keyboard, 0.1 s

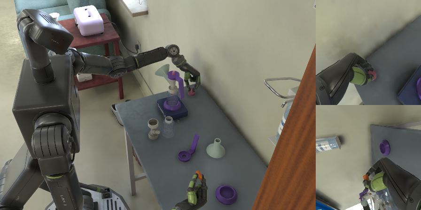R 147 955 661, 15 -50 85, 78 59 21, 5, tips 15 33 124, 16 60 125, 7 45 63, -10 43 56, -22 42 51. L 179 1060 1283, 1 93 -36, -100 0 -2, 6, tips 15 -34 125, 24 -56 126, 7 -56 126, -10 -40 66, -22 -39 60. Base. Camera 1095, 0 68 74, 100 0 0

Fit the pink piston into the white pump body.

R> x5 index 0 1 1 L> r5 x6 thumb 0 -5 -2 index 0 2 0 middle 0 2 -1 ring 0 0 -2 little 0 0 -1
